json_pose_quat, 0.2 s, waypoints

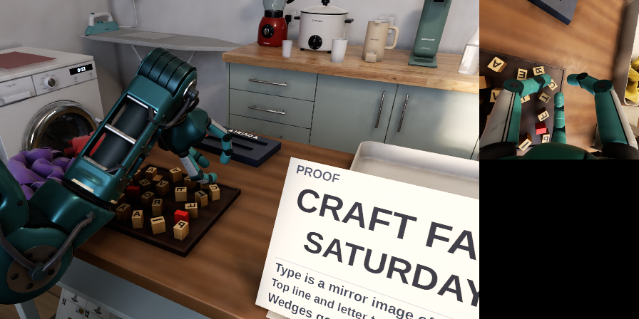R 498 -49 82, 50 -23 -83, -26 -96 11, 32, tips 0 -24 153, 21 12 153, -21 12 153. Base. Camera 1 -355 406, 79 39 -47, 45 -89 2
{"arm": {"position": [0.498, -0.049, 0.082], "rotation": [0.088, 0.951, -0.109, 0.275], "gripper": 0.032, "thumb": [0.000, -0.024, 0.153], "index": [0.021, 0.012, 0.153], "middle": [-0.021, 0.012, 0.153]}, "base": [0.000, 0.000, 0.000]}

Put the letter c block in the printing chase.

{"arm": {"position": [0.500, -0.056, 0.062], "rotation": [0.093, 0.951, -0.112, 0.272]}}
